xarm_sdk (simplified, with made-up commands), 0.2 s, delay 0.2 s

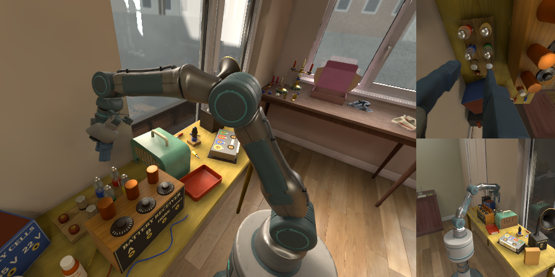R 673 14 1203, 13 26 -96, -79 62 6, 46. Base. Camera 227 395 1645, 19 -81 -56, -95 -29 9
arm.set_servo_cartesian([672.6, 14.2, 1202.8, 176.5, 16.4, -129.1])
arm.set_gripper_position(438)
base.move(0.0, 0.0, 0.0)

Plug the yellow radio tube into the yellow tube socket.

arm.set_servo_cartesian([653.0, -17.5, 1172.2, 177.1, 19.1, -96.1])
base.move(-0.1, -0.1, 0.0)
